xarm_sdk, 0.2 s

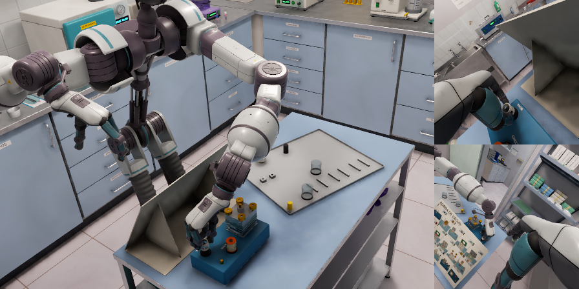R 447 -499 465, -1 1 -100, 94 35 0, 119, tips 21 -14 152, 30 130 154, 6 130 155. L 632 -344 110, 0 1 -100, 19 98 0, 10, tips 22 -37 153, 23 -80 155, 8 -56 78. Base. Camera 1390 -997 1075, -60 60 -53, 74 67 -8
right.set_servo_cartesian([447.2, -498.8, 464.7, -179.9, -0.6, 110.5])
right.set_gripper_position(850)
right.move_thumb(21.3, -13.6, 151.9)
right.move_index(29.9, 129.6, 153.6)
right.move_middle(5.8, 130.3, 154.5)
left.set_servo_cartesian([631.8, -343.5, 110.5, 179.7, -0.2, 169.2])
left.set_gripper_position(74)
left.move_thumb(21.6, -37.2, 153.1)
left.move_index(23.5, -80.2, 154.7)
left.move_middle(8.4, -55.7, 78.2)
base.move(0.0, 0.0, 0.0)

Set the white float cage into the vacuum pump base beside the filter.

right.set_servo_cartesian([447.2, -498.9, 464.7, -179.9, -0.6, 110.5])
right.move_thumb(21.2, -13.5, 151.9)
right.move_index(30.0, 129.5, 153.6)
right.move_middle(5.7, 130.2, 154.5)
left.set_servo_cartesian([633.4, -343.9, 107.5, 180.7, 0.3, 169.2])
left.set_gripper_position(0)
left.move_thumb(22.3, -43.3, 151.8)
left.move_index(24.2, -74.1, 153.3)
left.move_middle(8.4, -55.7, 78.1)
base.move(0.0, 0.1, 0.0)
